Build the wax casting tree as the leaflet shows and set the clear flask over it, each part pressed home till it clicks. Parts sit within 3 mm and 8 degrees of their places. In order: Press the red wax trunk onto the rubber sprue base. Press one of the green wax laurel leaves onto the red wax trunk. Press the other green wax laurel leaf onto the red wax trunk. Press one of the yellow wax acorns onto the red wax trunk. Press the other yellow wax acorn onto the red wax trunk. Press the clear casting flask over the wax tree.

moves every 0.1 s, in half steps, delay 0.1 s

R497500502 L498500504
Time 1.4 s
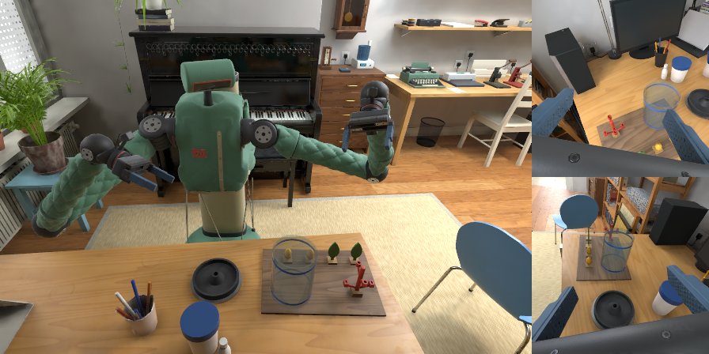C533 R428626426589537475491461408110e297698464 L572602439472546416417532546110e628682541

R497498502 L498498504
R499494503e506492494 L497492502e503484501
R499486503e507484496 L497484502e503476501
R497478502e505476497 L498476504e502468503
R497470502e503468498 L498470504e502462503
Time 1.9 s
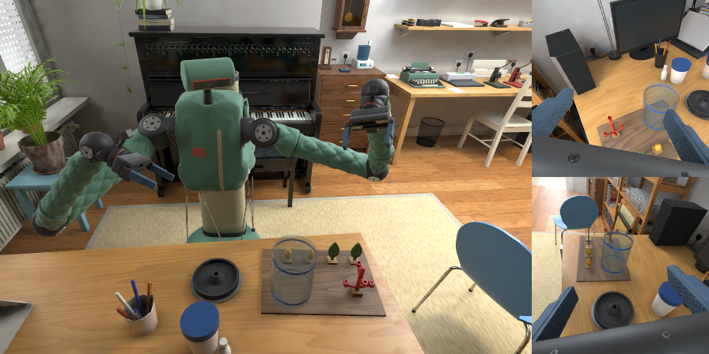C533 R428624426589537475491461408110e297696463 L572599439471546416417532546110e628680541

R498464504e504462495 L498462504e501454502
R498456504e506456494 L499456503e504446502
R497452502e507452491 L498452501e505440504
R498446501e507448489 L497446502e508432505
R498454501e507454491 L498452504e505442504
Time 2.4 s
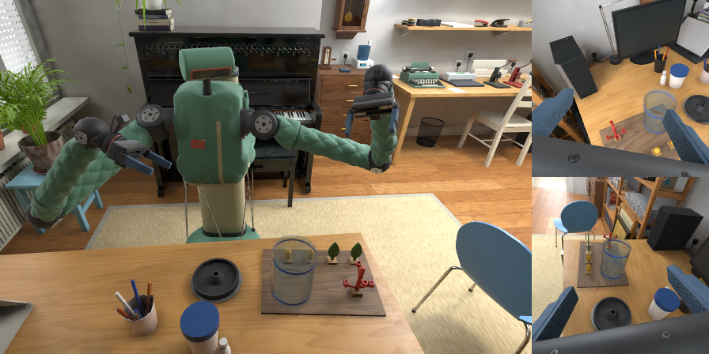C533 R428612426589537475491461408110e297686463 L572588438471546416417532546110e628669542

R498460504e506458494 L498458504e502450503
R498460504e505458497 L497460502e501452502
R497458502e505456497 L497458502e501450502
R497456502e506454494 L498456504e502446503
R497458502e506456494 L498458504e504448502
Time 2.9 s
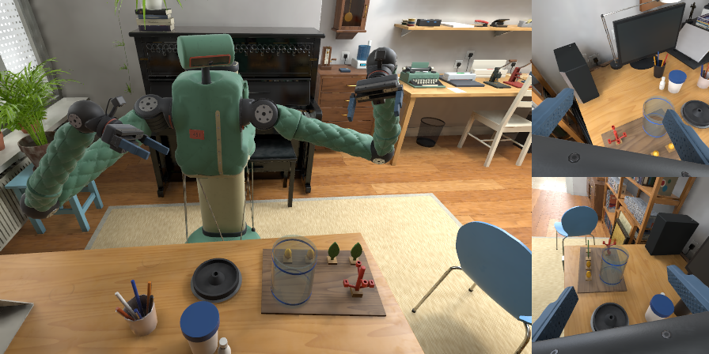C533 R428600426589537475491461408110e297674463 L572576439471546416417531546110e628657542

R499462503e506460494 L498460504e503450501
R499464503e507462496 L497462502e501452502
R497458502e507458496 L497458502e502448503
R497454502e504452495 L498454504e502444503
R498458504e504454495 L498456504e503448501
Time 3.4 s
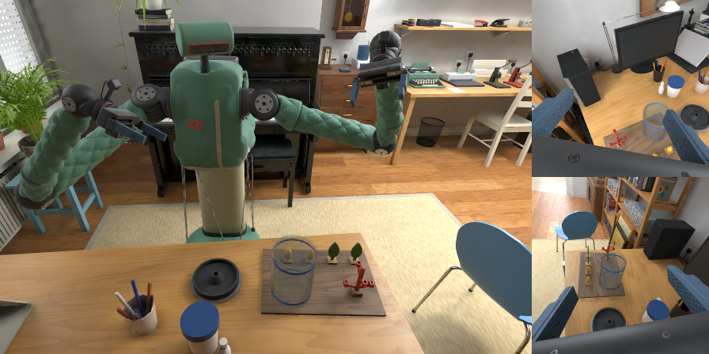C533 R428589426589537475491461408110e297663463 L572565438471546416417532546110e628645542

R498462504e506460494 L498460504e503452501
R497460502e506460494 L497460502e504450502
R497462502e507460496 L497462502e502450503
R497460502e507458496 L498458504e502448503
R498456504e506456494 L498456504e502446503
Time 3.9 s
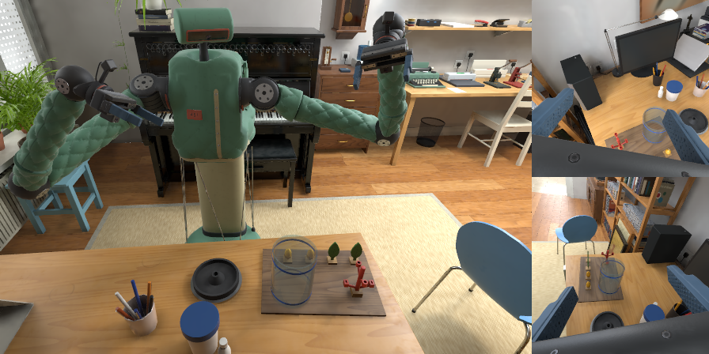C533 R428578426589537475491461408110e297651463 L572554438471546416417532546110e628634542

R498454504e506454494 L498454504e504444502
R499456503e506454494 L498456504e504446502
R498458501e506456494 L498458504e504448502
R497460502e506458494 L497458502e504448502
R497464502e505462497 L497462502e504452502
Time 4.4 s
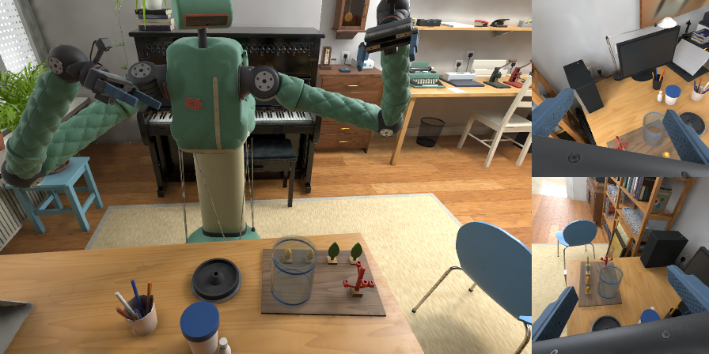C533 R428566426589537475491461408110e297639463 L572542439471546416417532546110e628622542

R498460504e507460496 L498460504e502450503
R498458504e507456496 L498458504e502448503
R498456504e506454494 L498454504e503444501
R497458502e506458494 L496458505e504448502
R497458502e506456494 L498456504e504446502
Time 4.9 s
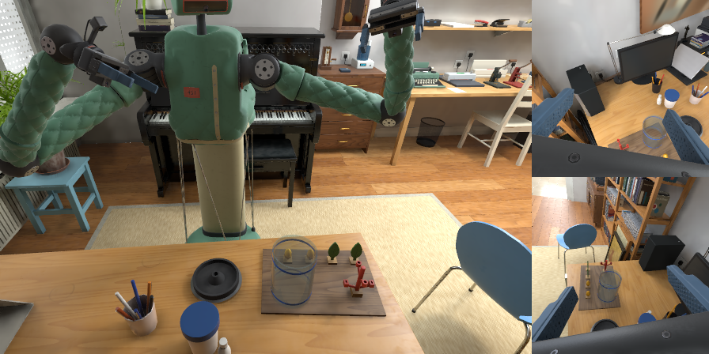C533 R428555426589537475491461408110e297628463 L572530439471546416417532546110e628611542

R497460502e507458496 L497458502e504448502
R498464504e505460497 L497462502e501454502
R498468504e504464500 L496470505e500462500
R498478504e504474500 L496478505e500470500
R497486502e507484496 L498484504e501474502
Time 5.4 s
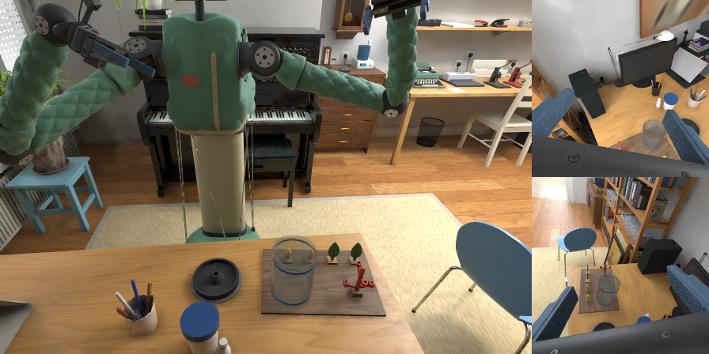C533 R428545426589537475491461408110e297618464 L572521439471546416417532546110e628601541

R497494502
hold
hold
hold
hold
L496512500
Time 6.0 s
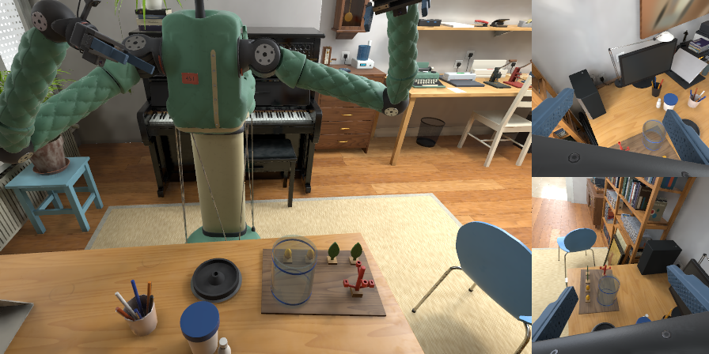C533 R428544426589537475491461408110e297616464 L572520438471546416417532546110e628600541

L497528495503498501500
L498554489505496501500
L500574484507492500500
L501592478510490501500
L500598477513490502500
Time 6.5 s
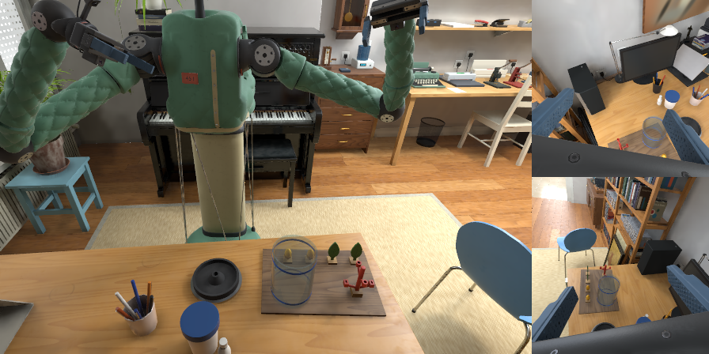C533 R428544426589537475491461408110e297616464 L573530436474549417415529544110e625608541

L500606477515488502500
L498606478516486504500
L498606478518484503500
L501604478518484503500
L501604478518484503500
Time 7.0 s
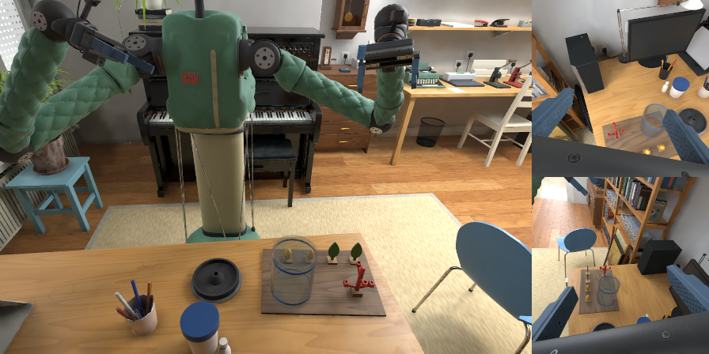C533 R428544426589537475491461408110e297616464 L573558428482559422409521537110e621621545

L501608478518484503500
L501608478521482504500e496510505
L501606478521482504460
L500606477521482504460
L499604479518484503460
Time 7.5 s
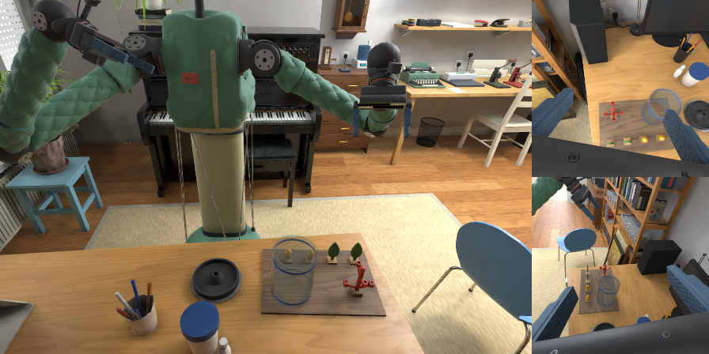C533 R428544426589537475491461408110e297616464 L574587422491572432404512525110e618628549

L501606478518484503460
L501608478521484504464e493512483
L499602479518484503500e488516477
L499606479518484503500e486520476
L499604479516486504500e483522475
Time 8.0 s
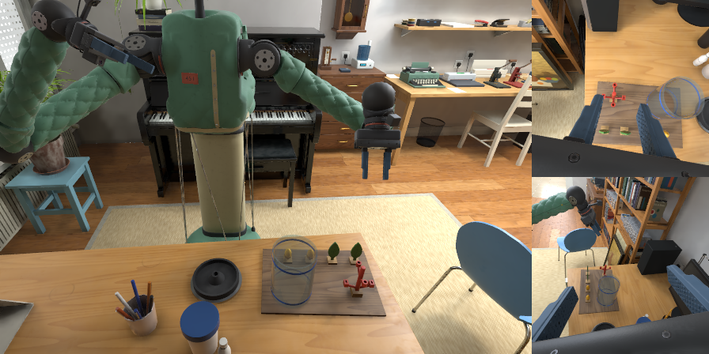C533 R428544426589537475491461408110e297616464 L575615415497583445401505512042e616631549

L498606478515486502500e479528473
L500602477513486502500e476532472
L501600478513488502500e474534471
L499600479511492503500e473536474
L498596478508494502500e472536477
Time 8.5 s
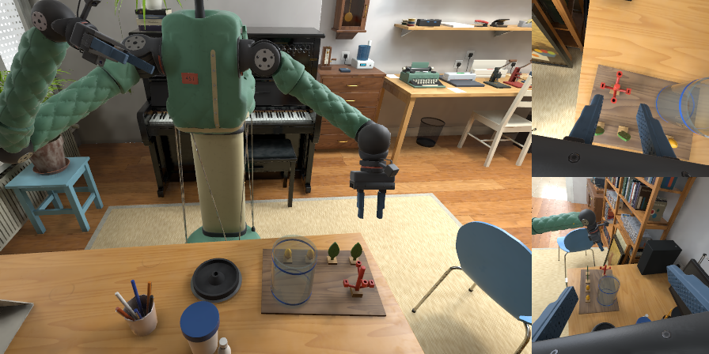C533 R428544426589537475491461408110e297616464 L576644408501590457400501499042e611639545

L498580480e475532482
L498564485e478526487
L499548491
L500530496
L497514499
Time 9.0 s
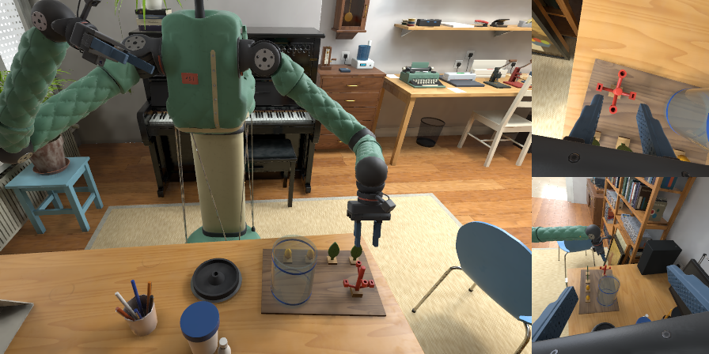C533 R428544426589537475491461408110e297616464 L576664403501592461400500497042e606646544

hold
L498500501
hold
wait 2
L498498504
L496498505
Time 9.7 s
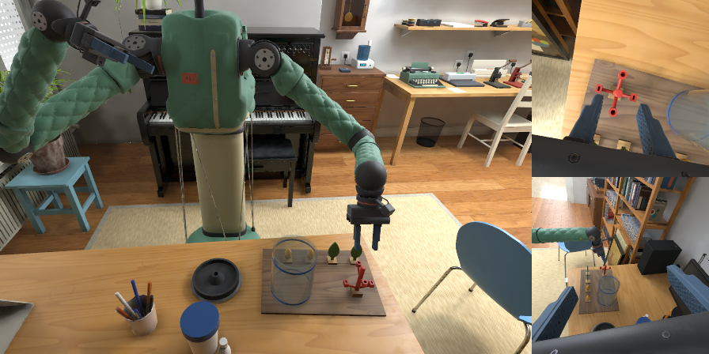C533 R428544426589537475491461408110e297616464 L576666403501592460400500497042e605647544

hold
hold
hold
L499510498
L500522496
L499538491
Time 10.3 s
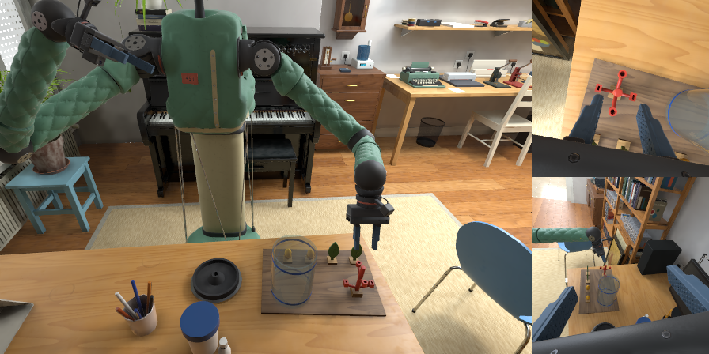C533 R428544426589537475491461408110e297616464 L575666403501592460400500497042e605647544

L499552487
L500564484500498500500
L499564487e473528486
L498556489e476526486
L499546494e481520488
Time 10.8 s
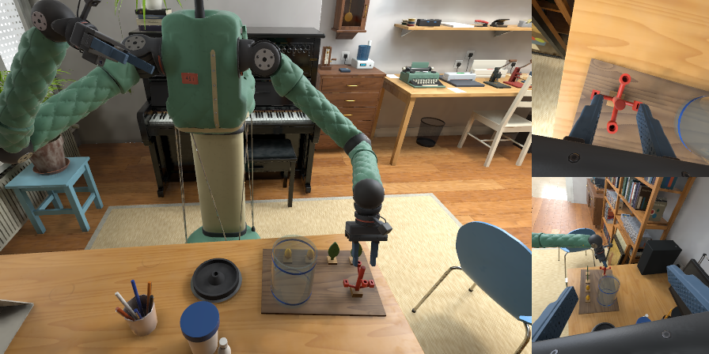C533 R428544426589537475491461408110e297615464 L576680399501592461400500496042e601652543

L498532497
L497522499
L498510501
L498504501
hold
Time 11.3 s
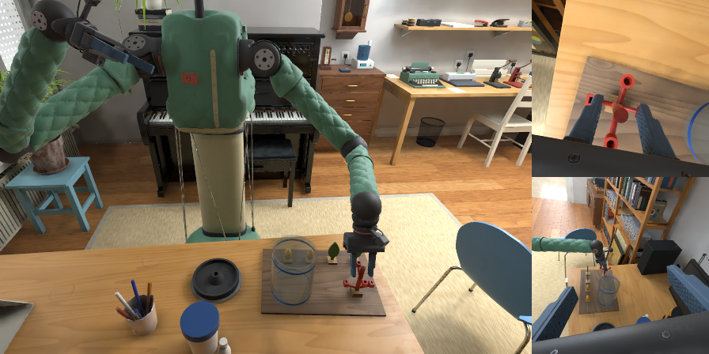C533 R428544426589537475491461408110e297616464 L576689397501592461400500496042e599655543

L499500503499500498460
L499498503499500498460
L498498501500500500460
L498500501500500500461
hold
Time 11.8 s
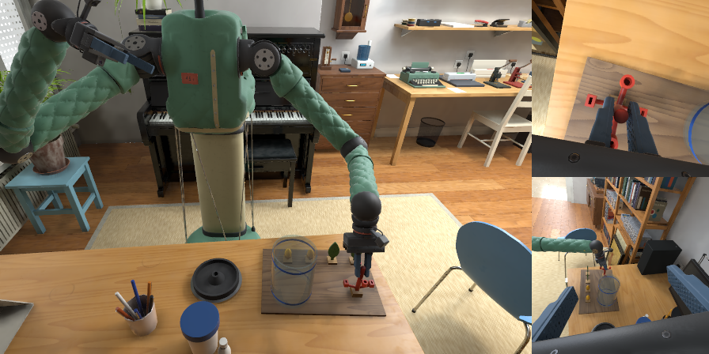C533 R428544426589537475491461408110e297616464 L576689397502592460400500496017e599655543

L499500503
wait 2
L499488503
L498474501
L497462502
L494458506
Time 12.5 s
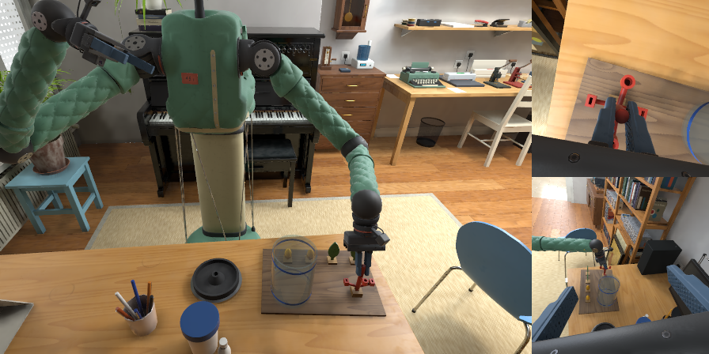C533 R428544426589537475491461408110e297616464 L576686397502592460400500496013e599654542

L482458517500498500500
L467460531
L450460546500498500500e498504508
L437456558500496500500
L427456564503496501500
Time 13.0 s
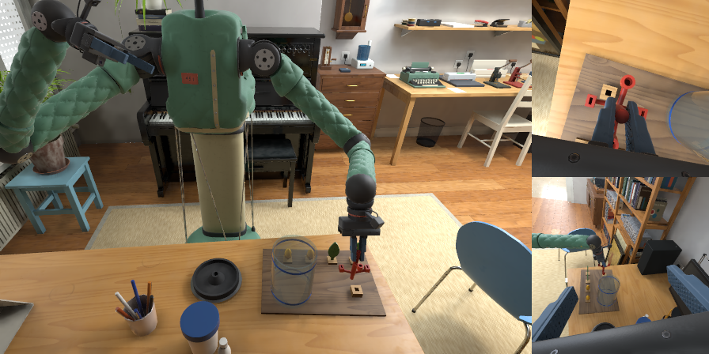C533 R428544426589537475491461408110e297616464 L569675403502592460400500495013e601652544

L422454565503496501500
L417458561503496501500
L416462554503496501500e483518482
L409466547503496501500e472526468
L401470538e484508454
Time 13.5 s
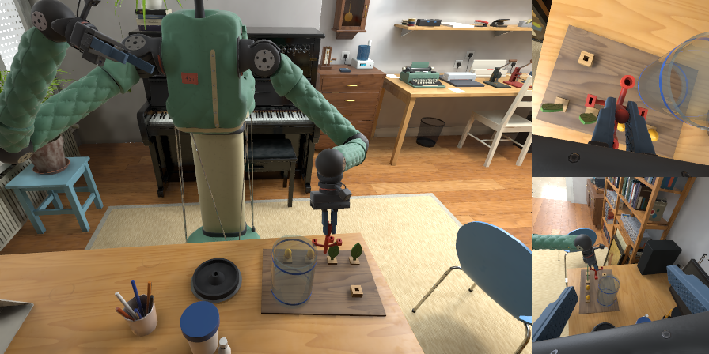C533 R428544426589537475491461408110e297616464 L549663419504592461400500491013e600654547

L396478524502498499500e495490436
L394486514500496500500e498480422
L391496504e490484413
L391500497499498503500e487480403
L390506491498498501500e475486399
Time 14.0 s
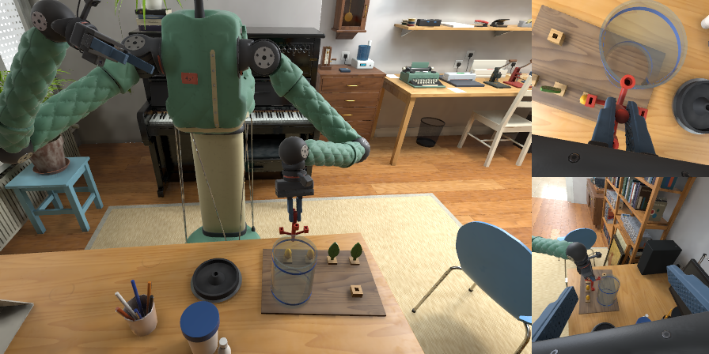C533 R428544426589537475491461408110e297616463 L522658424506592462401501488013e598652533

L392510487498498501500e468486398
L395514483e463484399
L394518482498498501500e456484398
L393522480e451480394
L397522480e450480400
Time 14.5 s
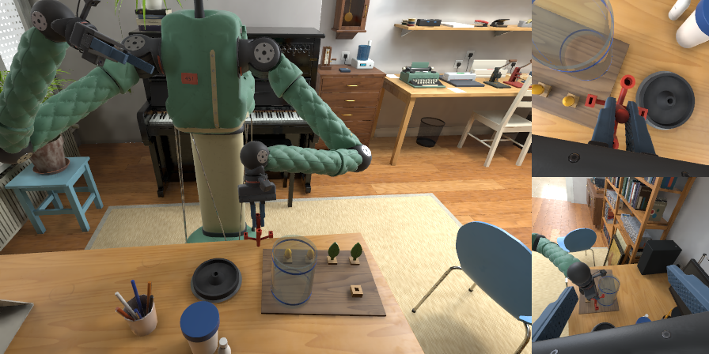C533 R428544426589537475491461408110e297615463 L496661421506592461401501486013e591648508

L403522481e447480406
L406522483e444480413
L418520483e448480424
L436516487498498501500e451492445
L454510493e462496460
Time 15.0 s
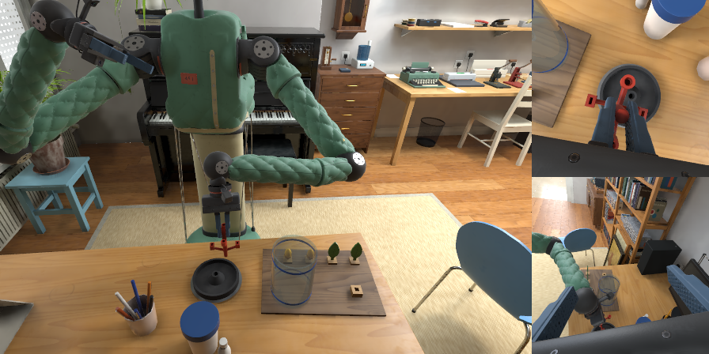C533 R428544426589537475491461408110e297615463 L468667414507592461401501485013e578643485

L470506497500500500500e475492470
L486504499e487492482
Le494496490
hold
hold
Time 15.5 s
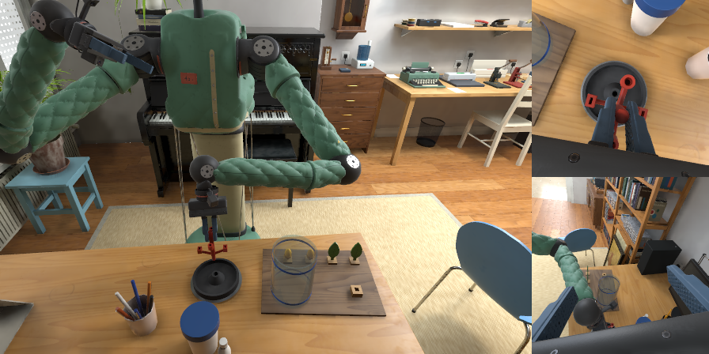C533 R428544426589537475491461408110e297615463 L460669413507592461401501484013e572642479

hold
hold
L503502501
L504502502
L504502502
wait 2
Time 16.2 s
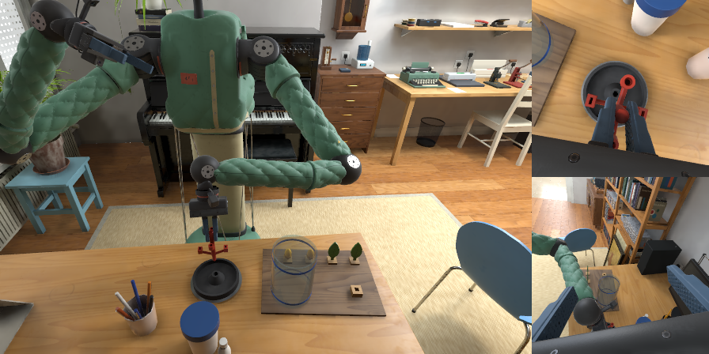C533 R428544426589537475491461408110e297615463 L461669413507592461401501484013e573642479

hold
L502510496
L505520488
L504532484
L503538482499502503500
L504536486
